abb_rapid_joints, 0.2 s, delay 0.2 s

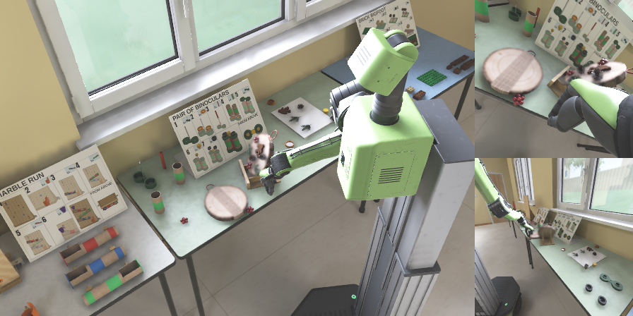R joints -24 29 100 -69 81, 278 -384 86, -8 16 -98, 38 -91 -18, 0, tips 15 39 124, 17 51 125, 6 43 68, -10 41 61. Torso joints 860. Base. Camera 435 821 1480, -2 -71 -70, -99 9 -6
MoveAbsJ [-24.3,29.1,99.6,-68.6,80.9], vmax, fine, tool0;
g_MoveTo 0.0;
Set_thumb [14.7,39.4,123.9];
Set_index [17.2,50.7,125.5];
Set_middle [6.3,43.4,68.4];
Set_ring [-9.9,41.0,61.0];
Set_torso [859.7];
Set_base [0.0,0.0,0.0];

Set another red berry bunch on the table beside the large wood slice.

MoveAbsJ [-6.6,25.5,84.2,-75.1,66.7], vmax, fine, tool0;
Set_thumb [14.9,43.6,122.4];
Set_index [17.9,47.4,124.5];
Set_middle [6.3,43.4,68.6];
Set_ring [-9.9,40.5,61.7];
